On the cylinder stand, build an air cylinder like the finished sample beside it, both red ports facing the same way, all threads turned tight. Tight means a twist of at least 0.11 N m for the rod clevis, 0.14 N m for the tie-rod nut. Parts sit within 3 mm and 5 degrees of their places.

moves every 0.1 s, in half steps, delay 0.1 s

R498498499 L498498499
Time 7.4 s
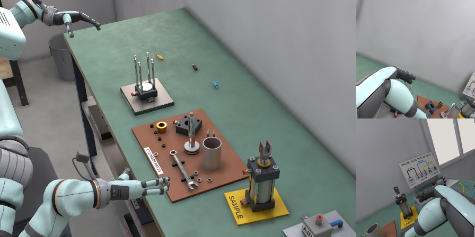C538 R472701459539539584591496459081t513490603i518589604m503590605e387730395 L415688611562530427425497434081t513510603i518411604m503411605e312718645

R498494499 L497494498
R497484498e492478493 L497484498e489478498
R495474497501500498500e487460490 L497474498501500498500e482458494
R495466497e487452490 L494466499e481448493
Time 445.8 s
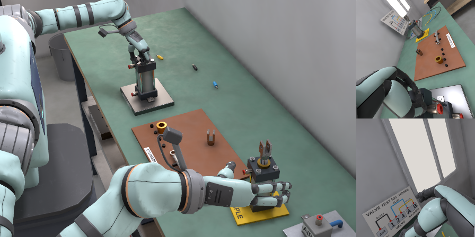C538 R524641397556539574581496441081t513490603i518589604m503590605e424652340 L457723614500600500418500557003t516473590i515452592m505463554e375675598

L499502497500516500500
hold
L498502496500502500500
hold
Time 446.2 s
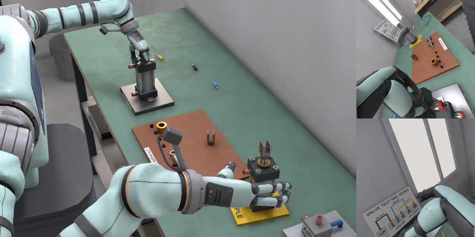C538 R524641397556539574581496441081t513490603i518589604m503590605e424652340 L457723614500600500425500566003t517473590i515452592m505463554e378675598

L500498500500500500500
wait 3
Lt500481489i505519486m500499499
Lt499491496i502509495
Lt500501500i500500501m500501500
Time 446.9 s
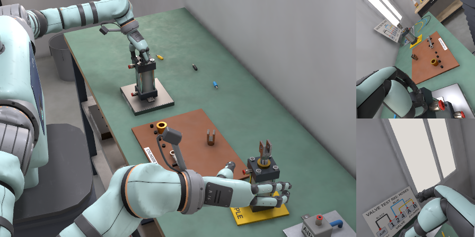C538 R524641397556539574581496441081t513490603i518589604m503590605e424652340 L457723614500600500425500566003t517473591i515452592m505463554e378675598

Li500499500m500501501
L498498499t500502500i499498500
Lt500503500i500497499
Lt500504500i500496500
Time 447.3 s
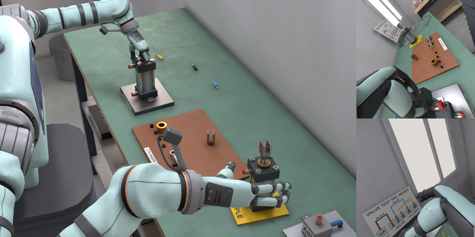C538 R524641397556539574581496441081t513490603i518589604m503590605e424652340 L457723614500600500425500566006t518475591i515450593m505463554e378675598

Lt498505500i499493499m500500504
Lt497502500m500500505
Lt497500500i499497499m500500505
Lm500500505
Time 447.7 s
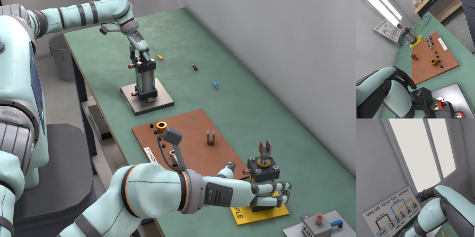C538 R524641397556539574581496441081t513490603i518589604m503590605e424652340 L457723614500600500425500566013t515479591i514444592m505463558e378675598

Lt499499500
Lt500499500
Lm500500501
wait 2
L498498499500496500500
